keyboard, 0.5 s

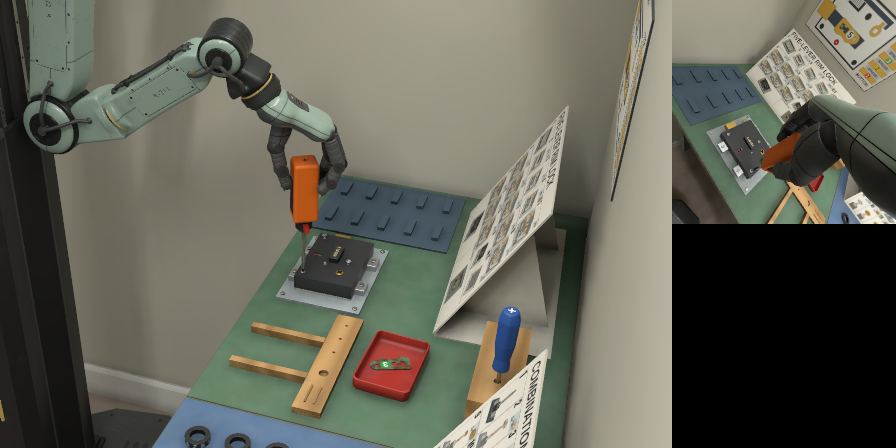R -26 683 1275, 0 100 -2, 99 0 12, 35, tips 13 27 148, 28 80 150, 6 83 150, -16 82 146. Base. Camera 899, 2 52 86, 100 -4 0

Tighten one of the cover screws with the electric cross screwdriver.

> f1 x15 thumb 8 2 0 index -1 2 1
